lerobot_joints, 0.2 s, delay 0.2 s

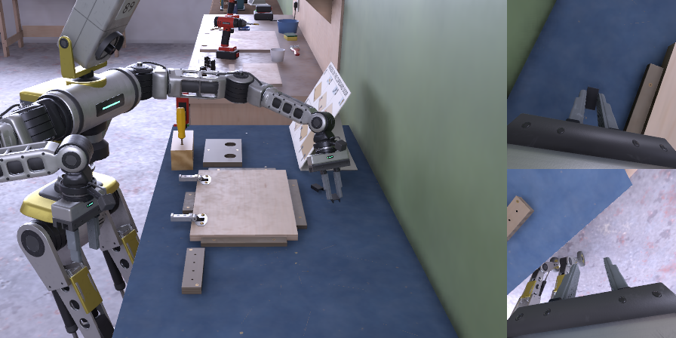R joints 112 90 -103 119 -86 98 -151, 329 -401 1006, 0 -1 -100, -1 -100 1, 45. L joints 85 37 -99 49 110 -56 -49, 647 285 897, 33 -29 -90, -80 -60 -10, 20. Torso joints 415. Base. Camera 1074 -1235 1647, -37 84 -40, 91 41 1
{"right_j1.pos": 111.9, "right_j2.pos": 89.9, "right_j3.pos": -102.6, "right_j4.pos": 118.5, "right_j5.pos": -85.8, "right_j6.pos": 98.3, "right_j7.pos": -150.8, "right_grip.pos": 41, "left_j1.pos": 84.8, "left_j2.pos": 36.9, "left_j3.pos": -99.4, "left_j4.pos": 49.2, "left_j5.pos": 110.3, "left_j6.pos": -55.7, "left_j7.pos": -48.6, "left_grip.pos": 18, "t1.pos": 414.8, "forward.pos": 0.0, "left.pos": 0.0, "turn_left.pos": 0.0}

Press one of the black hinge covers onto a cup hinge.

{"right_j1.pos": 111.7, "right_j2.pos": 90.0, "right_j3.pos": -102.9, "right_j4.pos": 118.6, "right_j5.pos": -86.0, "right_j6.pos": 97.9, "right_j7.pos": -150.8, "right_grip.pos": 41, "left_j1.pos": 93.7, "left_j2.pos": 46.7, "left_j3.pos": -108.7, "left_j4.pos": 79.6, "left_j5.pos": 95.1, "left_j6.pos": -48.5, "left_j7.pos": -10.8, "left_grip.pos": 0, "t1.pos": 417.1, "forward.pos": 0.0, "left.pos": 0.0, "turn_left.pos": 0.0}
